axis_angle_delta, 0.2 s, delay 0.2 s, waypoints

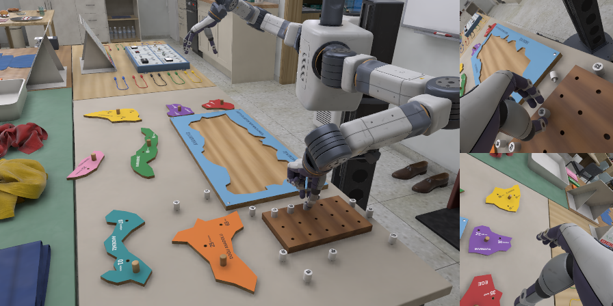R 500 -241 230, 0 0 -100, 100 0 0, 96, tips 15 -12 123, 21 106 124, 4 106 125, -13 107 122, -28 104 102. L 203 550 45, 3 -3 -100, -3 100 -3, 22, tips 15 -28 124, 23 -65 125, 6 -66 125, -10 -40 66, -21 -39 59. Base. Camera 410 1294 549, -2 -89 -46, -100 2 1

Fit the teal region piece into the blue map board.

right position: 0.1 0.1 0.0
left position: 1.8 0.9 2.3; rotation: 0.00 0.04 1.00 7.4; gripper: 1.8; thumb: 0.1 -0.2 0.0; index: 0.0 -0.1 0.0; middle: 0.0 0.1 0.0; ring: 0.0 0.0 0.0; little: 0.0 0.1 -0.1
base: 0.0 0.0 0.0
